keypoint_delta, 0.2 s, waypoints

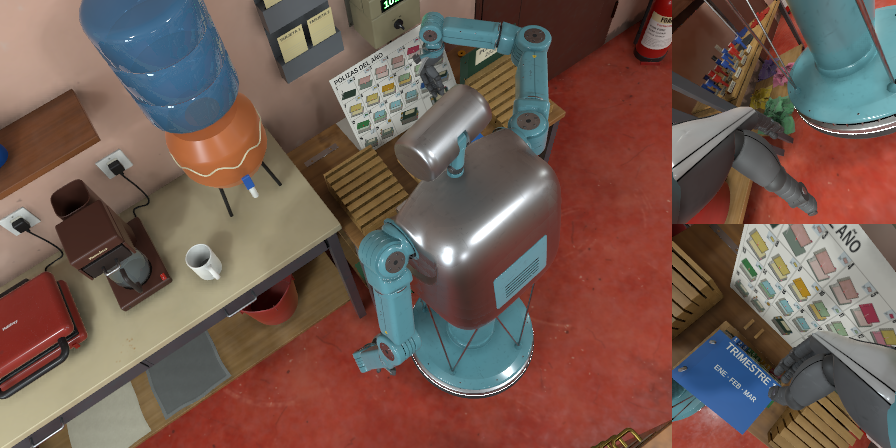R 89 1383 1204, 36 75 -55, -44 66 61, 17, tips 15 30 124, 21 63 127, 4 61 127. L -166 1921 525, -4 99 -13, -28 -14 -95, 96, tips 15 12 123, 21 -106 124, 4 -106 125. Base. Camera 2327, -15 87 48, 99 17 0

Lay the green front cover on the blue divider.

R528468528494511508490512519t500500500i500500500m500500500 L500500500t500500500 B500500500
